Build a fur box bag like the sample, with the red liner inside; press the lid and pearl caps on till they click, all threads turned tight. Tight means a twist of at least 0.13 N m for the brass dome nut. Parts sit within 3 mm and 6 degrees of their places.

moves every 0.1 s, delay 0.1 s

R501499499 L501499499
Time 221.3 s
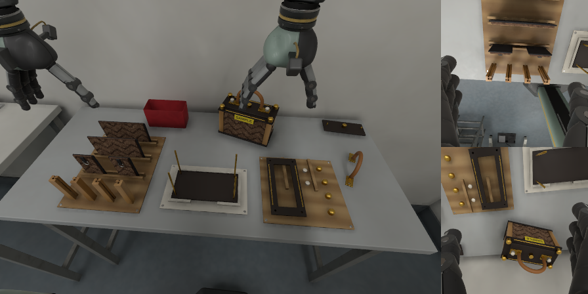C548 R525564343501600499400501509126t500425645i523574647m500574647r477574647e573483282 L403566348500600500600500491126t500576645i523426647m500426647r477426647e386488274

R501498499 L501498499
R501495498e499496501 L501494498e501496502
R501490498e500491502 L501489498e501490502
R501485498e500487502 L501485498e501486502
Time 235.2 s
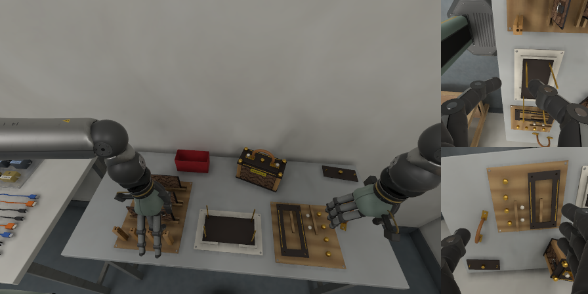C548 R588638307500600500400500509108t500436645i523562647m500562647r477562647e635537257 L453645311516598492515506599031t500525645i523397629m500477647r477397629e375550301

L493499499503498507500e515484512
L493499499503498506500e514485510
L493498501503498505500e512485508
L493499500502499505500e510489507
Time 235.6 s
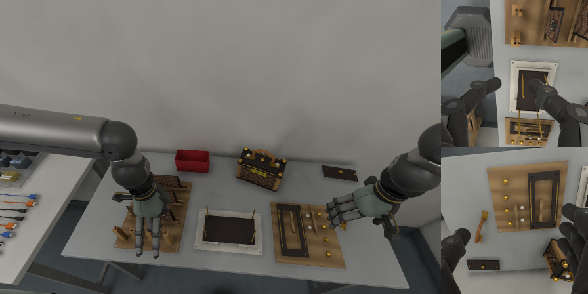C548 R588637307500600500400500509108t500436645i523562647m500562647r477562647e635537257 L450645311505600497511502599031t500525645i523397629m500477647r477397629e381540306

L494499500502499504500e507492505
L496499500502499502500e506495503
L497499500
hold
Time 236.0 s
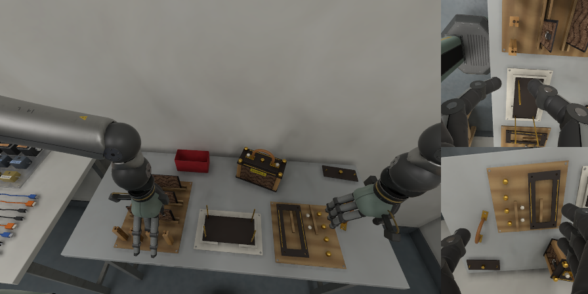C548 R588637307500600500400500509108t500436645i523562647m500562647r477562647e635537257 L448644312500600500509500600031t500525645i523397629m500477647r477397629e383538308

hold
hold
hold
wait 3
L499511498
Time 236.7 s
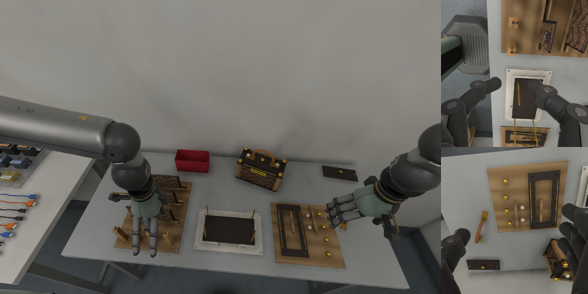C548 R588637307500600500400500509108t500436645i523562647m500562647r477562647e635537257 L448644312500600500509500600031t500525645i523397629m500477647r477397629e383538307

L500524497
L500534496
L500539496
L500541496e505535504
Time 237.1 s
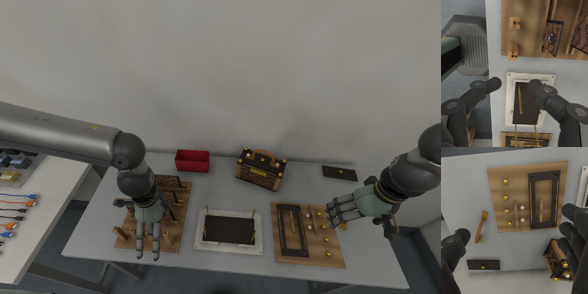C548 R588637307500600500400500509108t500436645i523562647m500562647r477562647e635537257 L448654311500600500509500600031t500525645i523397629m500477647r477397629e385544310

Re500500501 L500539495e505533502
L500533495e505525501
L500524497501500500500e507516502
L499514497e503510501
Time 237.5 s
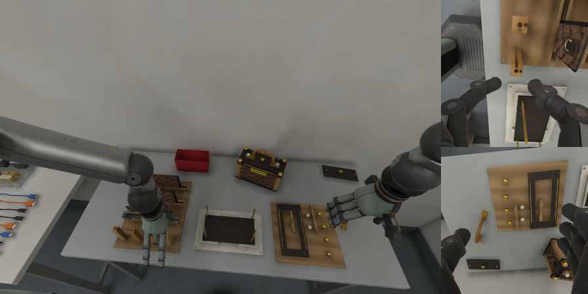C548 R588637307499600500400499509108t500436645i523562647m500562647r477562647e635537257 L448671310500600500509500600031t500525645i523397629m500477647r477397629e387557311

Le501503500
L500499499
hold
L499501499
L500507501500499500500
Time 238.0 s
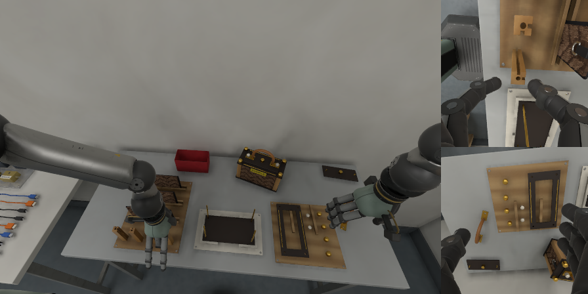C548 R588637307500600500400500509108t500436645i523562647m500562647r477562647e635537257 L448674309500600500509500600031t500525645i523397629m500477647r477397629e388560311

L501514503
L501517502
L500516500e501514498
L499510499e497512496
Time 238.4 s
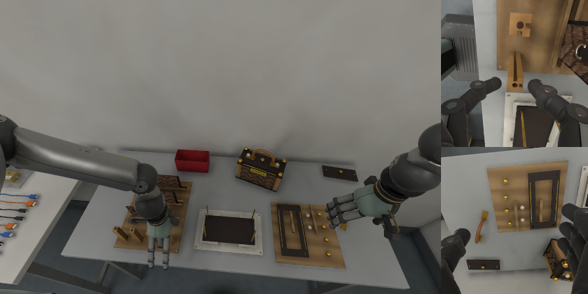C548 R588637307499600500400499509108t500436645i523562647m500562647r477562647e635537257 L449680310500600500509500600031t500525645i523397629m500477647r477397629e389565311

Le498505498
hold
hold
Lt500498500m500502500
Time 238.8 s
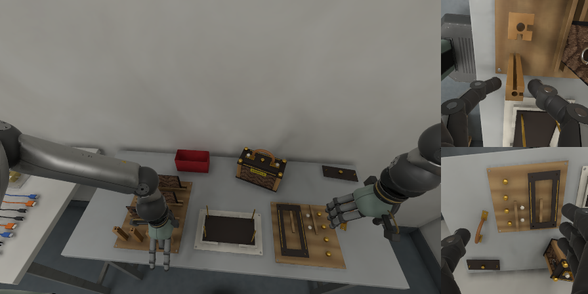C548 R588637307500600500400500509108t500436645i523562647m500562647r477562647e636537257 L449682311500600500509500600031t500525645i523397629m500477647r477397629e389566311

Lt500495500m500505500
Lt500495500
Lt500495500m500505500
Lt500495500m500505500
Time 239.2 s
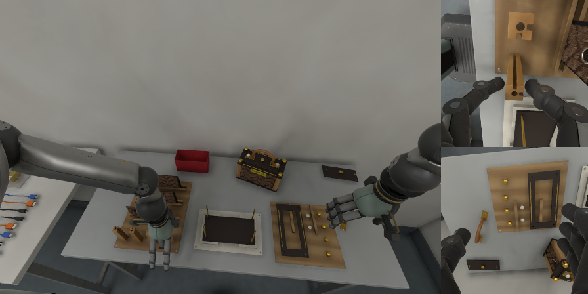C548 R588637307500600500400499509108t500436645i523562647m500562647r477562647e635537257 L449682311500600500509500600023t500521645i523397629m500481647r477397629e389566311

Lt500495500m500505500
Lt500495500m500505500
Lt500499500m500501500
Lt500493497i500503503m500513495r500503503
Lt500485493i500506505m500524488r500506505
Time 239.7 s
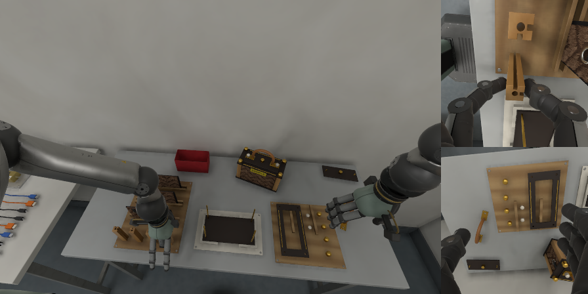C548 R588637307500600500400500509108t500436645i523562647m500562647r477562647e635537257 L449682311500600500509500600015t500517645i523397629m500484647r477397629e389566311

Lt500480490i500506505m500531483r500506505
Li500506505m500529484r500506505
Lt500480491i500506505m500530484r500506505
Li500506505r500506505
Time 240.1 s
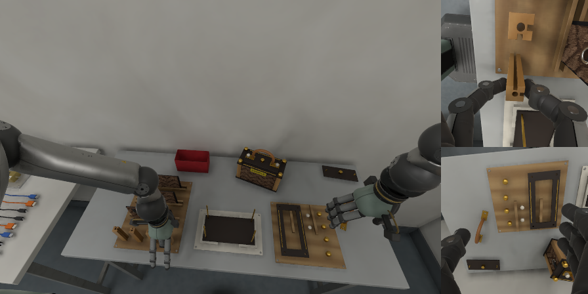C548 R588637307500600500400500509108t500436645i523562647m500562647r477562647e635537257 L449682311500600500508500600012t500516644i523403634m500486646r477403634e389566311

Lt500481491i500507505r500507505
L499497499
L499485499
L500471499
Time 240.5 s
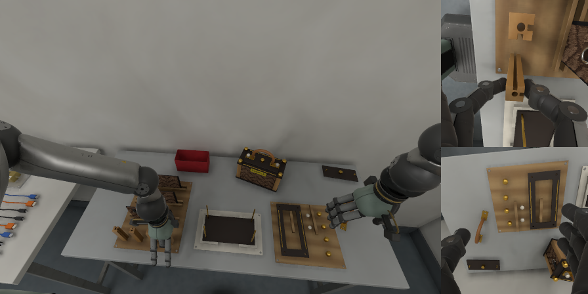C548 R588637307500600500400500509108t500436645i523562647m500562647r477562647e635537257 L449682311500600500509500600012t500515644i523410640m500486646r477410640e389566311

L500459499i500502501r500502501
L500451499e493470499
L501448499i500502501r500502501e495466500
L507447499i500503502r500503502
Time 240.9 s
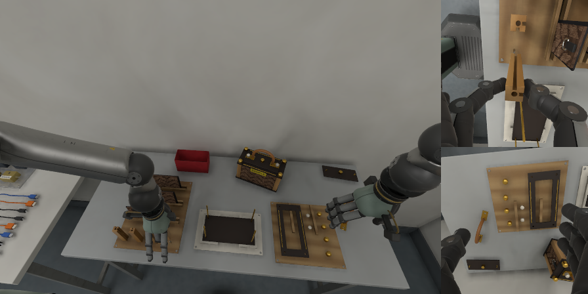C548 R588637307500600500400500509108t500436645i523562647m500562647r477562647e636537257 L449666310500600500508500600012t500515644i523413641m500486646r477413641e385556310

L521457499
L537469499
L549484499i500500499r500500499
L555494499e556496528
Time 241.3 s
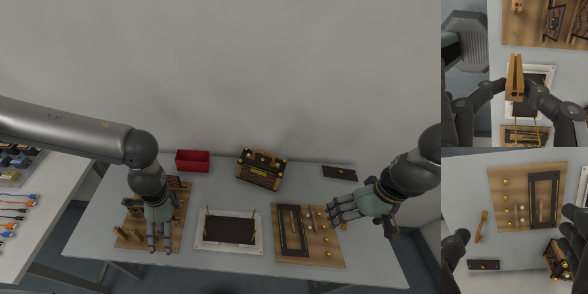C548 R588637307500600500400500509108t500436645i523562647m500562647r477562647e636537257 L458647311500600500508500600012t500515644i523415643m500486646r477415643e392545314

L555499499i500501500r500501500e556500523
L555500498500500499500i500505502r500505502e556504517
L554500497e557502512
L554499497i500505502r500505502e559490508
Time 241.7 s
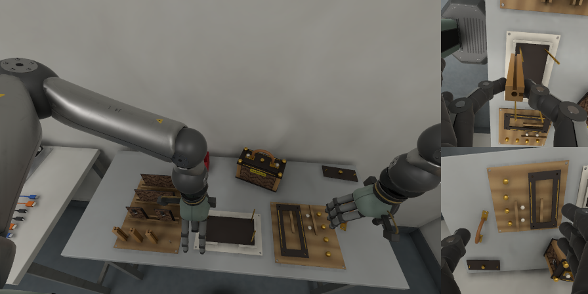C548 R588638306499600500400499509108t500436645i523562647m500562647r477562647e635537257 L481646310500600500508500600012t500515644i523417643m500486646r477417643e416545324

L554499498e559491503
L555499499e554498500
L554499499e550504497
L551500499e547505494
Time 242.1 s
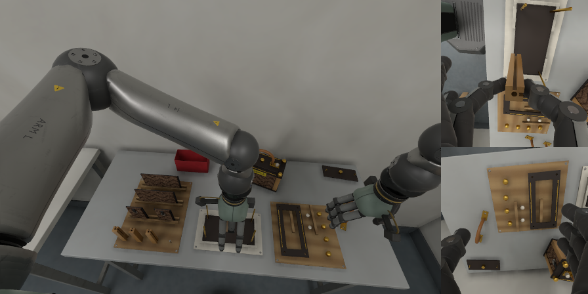C548 R588637307500600500400500509108t500436645i523562647m500562647r477562647e635537257 L506646310500600500508500600012t500515644i523422645m500486646r477422645e442542326

L540506499e539508493
L528510498e528510494
L514508499
hold
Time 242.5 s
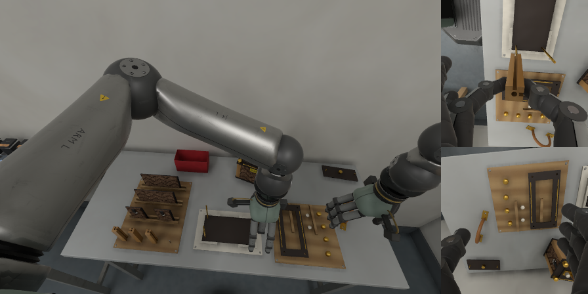C548 R588637307499600500400499509108t500436645i523562647m500562647r477562647e634537257 L524648310500600500508500600012t500515644i523422645m500486646r477422645e459545323

L498499499
hold
hold
hold
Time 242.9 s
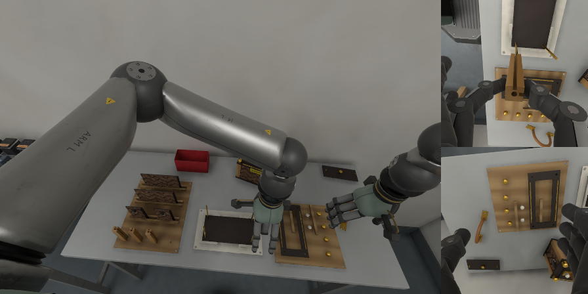C548 R588637307500600500400500509108t500436645i523562647m500562647r477562647e635537257 L526649310500600500508500600012t500515644i523422645m500486646r477422645e461546323

L499500500499500500500
L499502502498500501500
L498503503498500502500
L498504501
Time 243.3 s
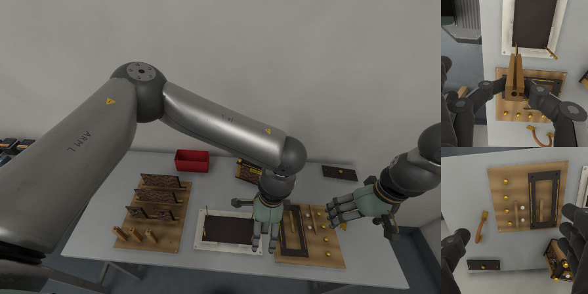C548 R588637307499600500400499509108t500436645i523562647m500562647r477562647e635537257 L525649311500600499508501600012t500515644i523422645m500486646r477422645e460546323

L499505499
L499505499
L499503499
hold
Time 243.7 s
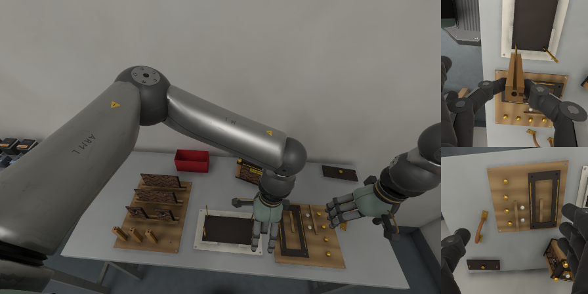C548 R588637307499600500400499509108t500436645i523562647m500562647r477562647e635537257 L525652311498600498508503600012t500515644i523422645m500486646r477422645e461548323

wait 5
L498499499
hold
hold
hold
L499513499
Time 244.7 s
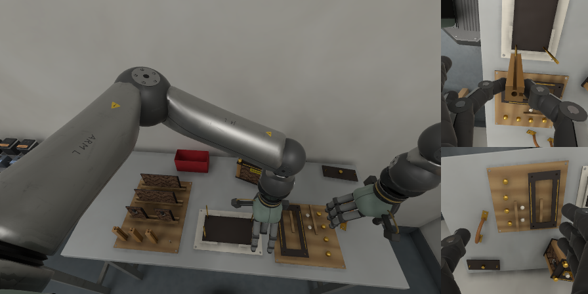C548 R588637307499600500400499509108t500436645i523562647m500562647r477562647e635537257 L525652311498600498508502600012t500515644i523422645m500486646r477422645e461548323

L499528499
L499538498
L499541499
L499539499
